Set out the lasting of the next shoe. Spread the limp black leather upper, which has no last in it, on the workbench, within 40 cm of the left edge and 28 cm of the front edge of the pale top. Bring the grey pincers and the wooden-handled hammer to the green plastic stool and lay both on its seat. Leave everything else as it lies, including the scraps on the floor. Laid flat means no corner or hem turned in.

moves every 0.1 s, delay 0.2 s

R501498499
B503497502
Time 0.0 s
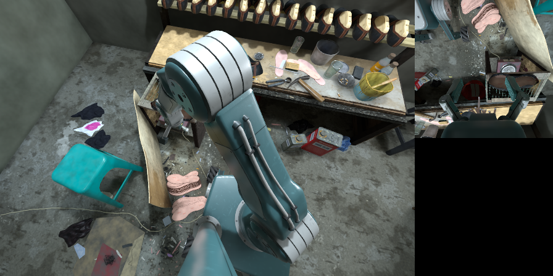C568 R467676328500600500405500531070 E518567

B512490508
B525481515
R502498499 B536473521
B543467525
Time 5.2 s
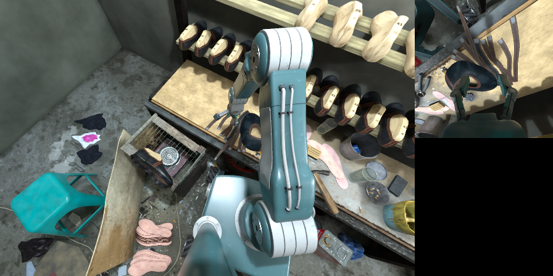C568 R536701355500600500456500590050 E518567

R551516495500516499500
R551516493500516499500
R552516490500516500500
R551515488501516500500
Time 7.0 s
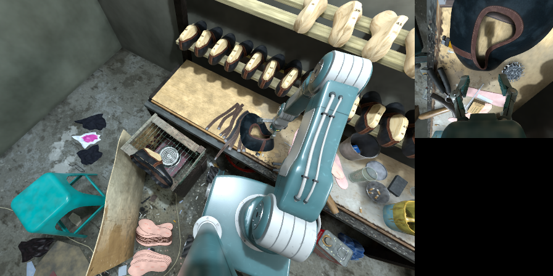C568 R585718347500600500511500599050 E518567

hold
R500513498500501501500
R500528496500502501500
R500534496
R500533498
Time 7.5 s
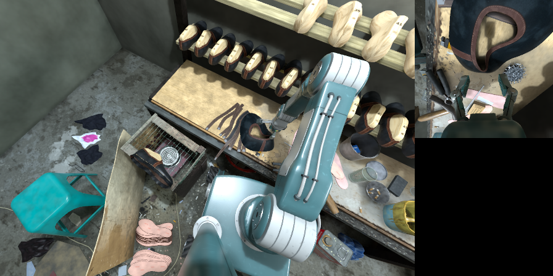C568 R586722346499600500512500599050 E518567

R500528499
R500521499
R500510499
hold
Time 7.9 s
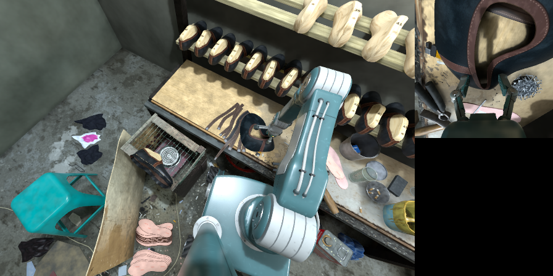C568 R586736346499600500512500599050 E518567

R500499499
R500499499500500500490
R500499499500500500490
R500499499501500500490
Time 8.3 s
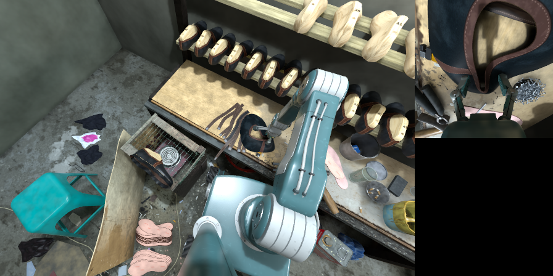C568 R585737346499600500512501599049 E518567

R500499500501500500490
R501499500500500500490
R500499499500500500490
R500499499500500500490
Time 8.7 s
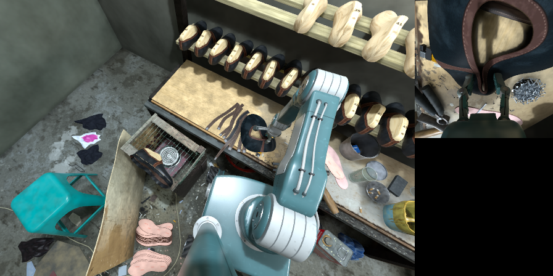C568 R586737346499600500512500599031 E518567

R500499500500500500490
R500499500500500500490
R500499499500500500491
R500499499500500500493
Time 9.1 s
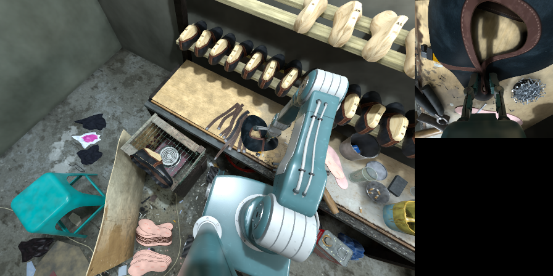C568 R585737346499600500512500599014 E518567

R500499500501500500495
hold
R501499499
hold
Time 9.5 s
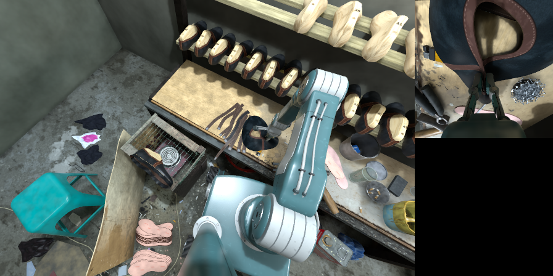C568 R585737346499600500512500599005 E518567

hold
R500500499500500500490
hold
hold
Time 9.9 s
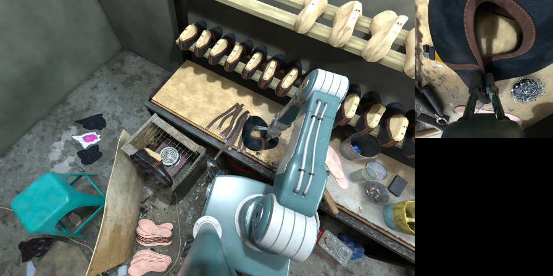C568 R586737346500600500512500599003 E518567

hold
R500484499
R500468500
R500455500
R500449499
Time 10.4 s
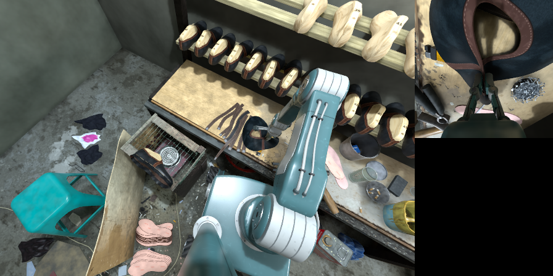C568 R586733346500600501512499599003 E518567

R500445500
R499445501
R492447505
R482453510501500500500
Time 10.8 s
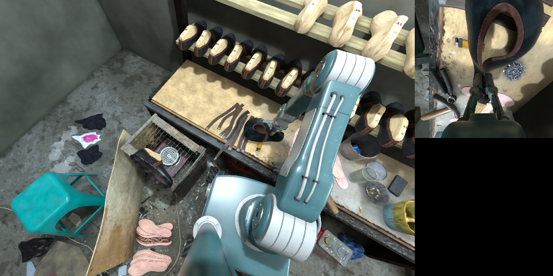C568 R585714346500600501512499599003 E518567

R470468518502499500500
R460484525502498501500
R455493528503498501500
R454497529504498501500
